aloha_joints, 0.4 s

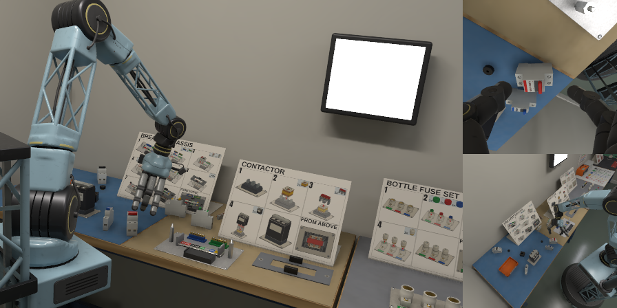R joints -47 22 -35 119 30 56 124, 528 210 129, -19 16 -97, -65 -76 0, 82, tips 0 -54 176, 30 123 159, 0 52 178, -30 122 159. Torso joints 490. Base. Camera -426 -976 680, 74 63 -23, 66 -74 11
[-0.821, 0.385, -0.609, 2.073, 0.518, 0.969, 2.159, 0.54, 0.000, -0.054, 0.176, 0.030, 0.123, 0.159, 0.000, 0.052, 0.178, -0.030, 0.122, 0.159, 0.490, 0.000, 0.000, 0.000]

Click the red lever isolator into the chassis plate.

[-0.784, 0.422, -0.543, 2.043, 0.577, 1.069, 2.079, 0.54, 0.000, -0.053, 0.176, 0.030, 0.125, 0.157, 0.000, 0.052, 0.178, -0.030, 0.125, 0.156, 0.490, 0.000, 0.000, 0.000]
